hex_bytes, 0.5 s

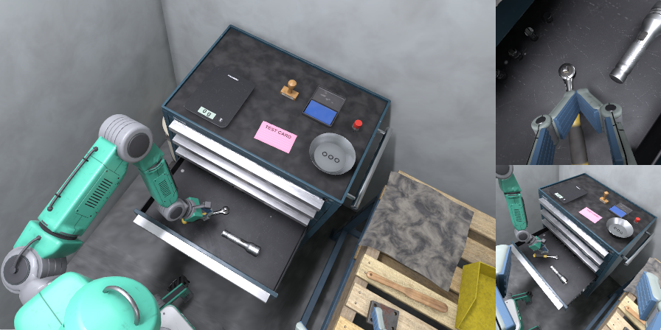R 192 626 17, -17 50 85, 98 5 17, 116. L -61 1276 400, 56 81 18, 30 0 -95, 0. Base. Camera 1402, 6 90 43, 100 -7 0

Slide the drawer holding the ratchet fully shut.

800800800800800800000568CE15DB8DD8CC6CCFEE800800800
